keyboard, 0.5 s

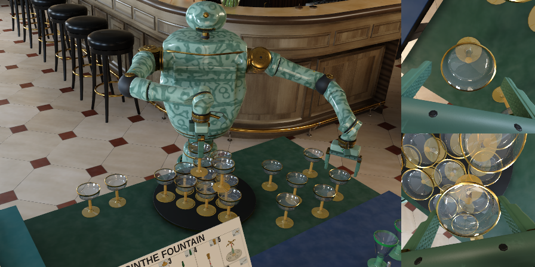R 24 860 1490, 0 100 0, 7 0 -100, 89. L 616 1000 1582, 1 100 3, -88 0 47, 110. Base. Camera 1136, 1 47 88, 100 -3 0

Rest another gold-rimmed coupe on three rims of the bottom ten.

R> d5 f23 s4 i1 j1 x5 L> a2 f15 s1
